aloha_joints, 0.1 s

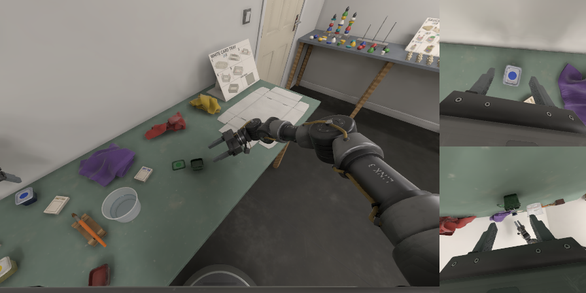R joints 77 10 -121 50 2 58 -113, 599 29 78, -26 87 -42, -96 -29 0, 69. L joints 92 91 -105 83 -56 -12 -60, 413 762 117, 32 27 -91, 64 -77 0, 74. Torso joints 768. Base. Head 0 48. Camera 129 0 642, 67 0 -74, 0 -100 0
[1.611, 1.581, -1.826, 1.449, -0.985, -0.204, -1.045, 0.67, 1.337, 0.172, -2.107, 0.872, 0.034, 1.006, -1.974, 0.63, 0.768, 0.000, 0.000, 0.000, 0.000, 0.839]

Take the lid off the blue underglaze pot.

[1.577, 1.558, -1.851, 1.423, -0.928, -0.191, -1.041, 0.67, 1.336, 0.170, -2.106, 0.868, 0.034, 1.008, -1.974, 0.63, 0.767, 0.000, 0.000, 0.000, -0.001, 0.839]
